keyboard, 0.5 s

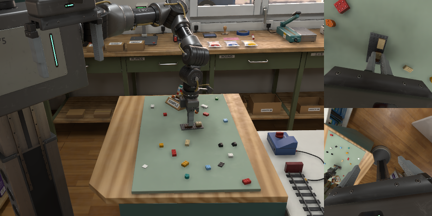R -179 183 556, 0 100 0, -70 0 -72, 110. L 98 643 1104, 0 100 -1, 11 -1 -99, 15. Base. Camera 1545, -2 46 89, 100 3 0

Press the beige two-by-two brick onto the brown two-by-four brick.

L> d1 f8 s1 x8
